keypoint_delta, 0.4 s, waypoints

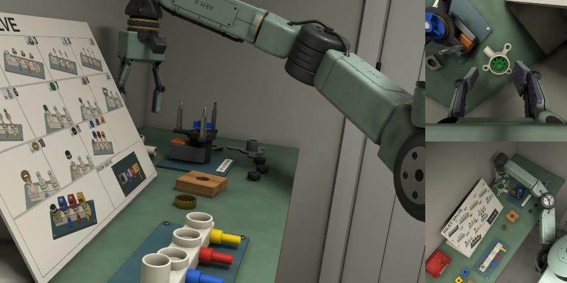R -139 150 957, 0 100 0, -84 0 -55, 70. Base. Camera 261, 2 21 98, 99 -10 0

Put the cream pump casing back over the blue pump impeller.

R488526501500499500500499501 B500500500
